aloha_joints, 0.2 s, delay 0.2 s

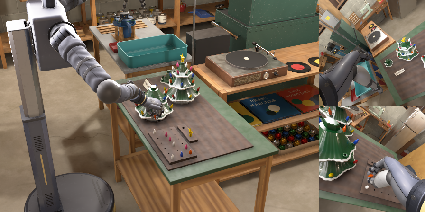R joints 42 66 -87 116 2 -49 96, 454 -264 913, 11 11 -99, 99 -10 10, 4, tips 15 37 124, 24 55 125, 6 56 125, -10 41 57, -22 41 52. L joints 83 54 -52 115 68 -100 51, 520 241 1308, 0 0 -100, -100 0 0, 96, tips 15 12 123, 21 -106 124, 4 -106 125, -13 -107 122, -28 -104 102. Torso joints 854. Base. Camera -143 -1928 2037, 30 80 -52, 94 -35 -1
[1.444, 0.938, -0.903, 2.008, 1.182, -1.748, 0.886, 1.00, 0.015, 0.012, 0.123, 0.021, -0.106, 0.124, 0.004, -0.106, 0.125, -0.013, -0.107, 0.122, -0.028, -0.104, 0.102, 0.729, 1.144, -1.513, 2.027, 0.033, -0.851, 1.670, 0.04, 0.015, 0.037, 0.124, 0.024, 0.055, 0.125, 0.006, 0.056, 0.125, -0.010, 0.041, 0.057, -0.022, 0.041, 0.052, 0.854, 0.000, 0.000, 0.000]

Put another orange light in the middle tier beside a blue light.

[1.444, 0.938, -0.904, 2.008, 1.182, -1.748, 0.886, 1.00, 0.015, 0.012, 0.123, 0.021, -0.106, 0.124, 0.004, -0.106, 0.125, -0.013, -0.107, 0.122, -0.028, -0.104, 0.102, 0.750, 1.121, -1.466, 2.098, 0.012, -0.698, 1.623, 0.00, 0.015, 0.044, 0.122, 0.023, 0.052, 0.124, 0.006, 0.053, 0.124, -0.010, 0.043, 0.056, -0.021, 0.041, 0.052, 0.854, 0.000, 0.000, 0.000]
